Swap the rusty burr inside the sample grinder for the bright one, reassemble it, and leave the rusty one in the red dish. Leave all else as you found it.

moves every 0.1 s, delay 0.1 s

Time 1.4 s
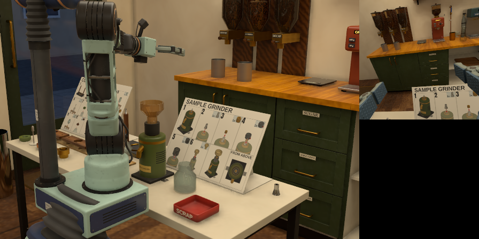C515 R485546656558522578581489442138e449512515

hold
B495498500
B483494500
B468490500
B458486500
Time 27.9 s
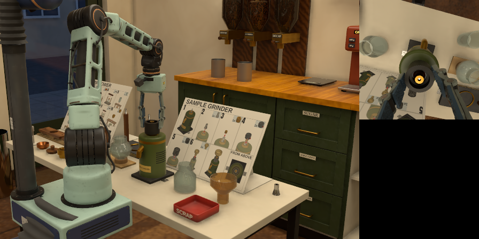C515 R471610648500600500400500505057e432515573

R501501502500448499500
R500501502500448499500e505498498
R500501502500448499500
R500501502501448499500
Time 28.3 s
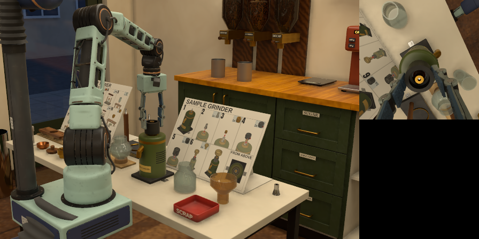C515 R471610648500600500426500432057e436515572

R500501502501447500500
R499501501501448500500
R499501501501447500500
R499501501501447500500e504499497
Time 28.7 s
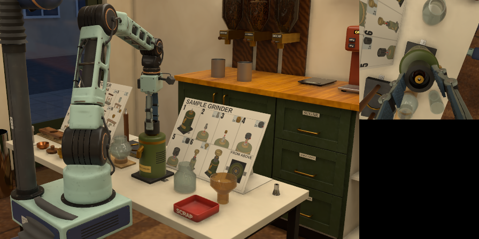C515 R471610648500600500497500400057e440514571

R499501501501447500500
R499501500501448500500
R499501500500450500500
R499501500500457500500
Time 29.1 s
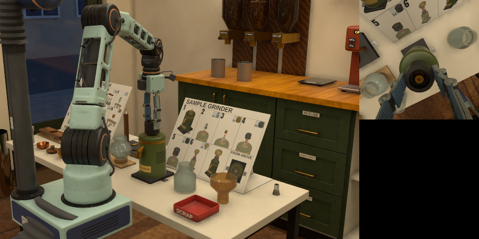C515 R471610649501600500569499428057e442514570

R499501500500467500510
R500501500500482500500
R501501500
hold
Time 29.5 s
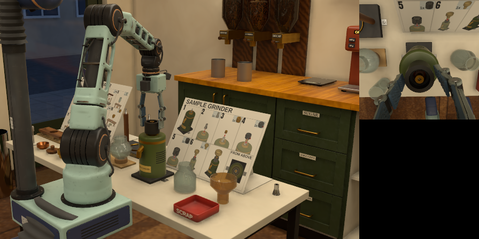C515 R471610649501600500588499453067e444514569

R500500500500503500500
R500500500500513500500
R500500500500525501500
R500500500500538501500
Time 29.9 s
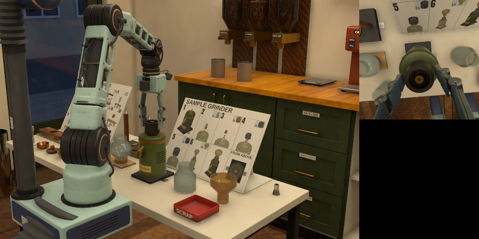C515 R471610649500600500577500436067e443514569

R500500500500548500500e491500502
R500500500500552500500
R500500500500552500500
R500500500500552500500
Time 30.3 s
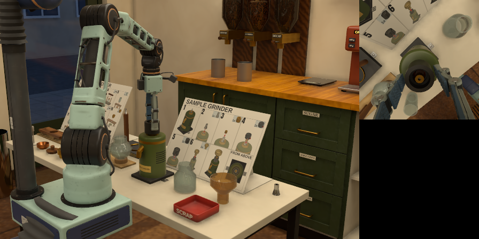C515 R471610649500600500512500401067e440514570

R500500500500552500500
R500500500500551500500e490502503
R500500500500551500500
R499500500500552500500
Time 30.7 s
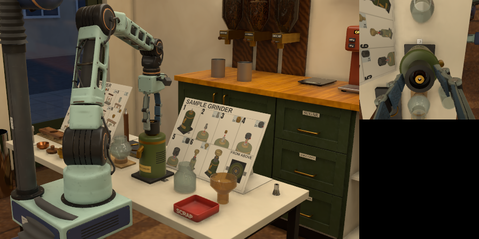C515 R471610648500600500438500422067e436515571

R501500500500553500500
R500500500500552500500
R500500500500552500500e489502505
R500500500500552500500
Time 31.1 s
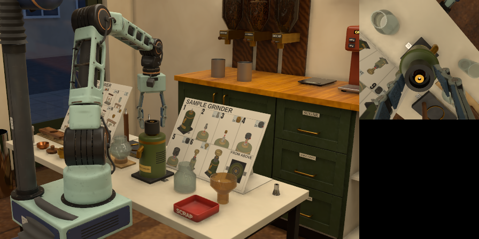C515 R471610648501600500400501490067e433515573

R499500500500552500500
R500500500500552500500
R500500500500551500500
R500500500501552500500e488504505
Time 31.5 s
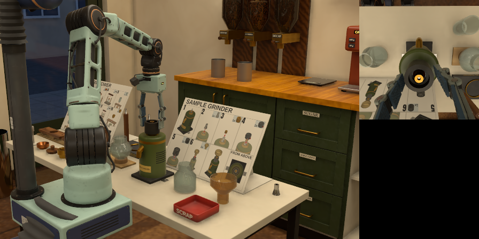C515 R471610648501600500423501564067e429516575

R500500500501552500500
R500501500500552501500
R501500500500552501500
R500500500500552500500e485507508
